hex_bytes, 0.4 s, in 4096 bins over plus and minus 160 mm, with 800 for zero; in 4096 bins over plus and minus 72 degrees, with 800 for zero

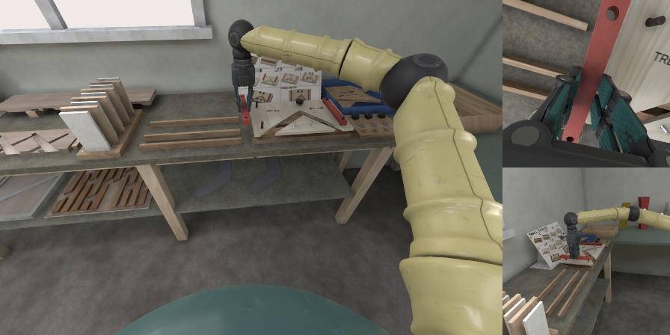R -29 382 733, 0 100 0, 99 0 11, 23. Base. Head -2 45. Camera 494, 0 71 71, 100 0 0

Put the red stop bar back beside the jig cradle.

8AFA8C862800800800E0D800800800800800
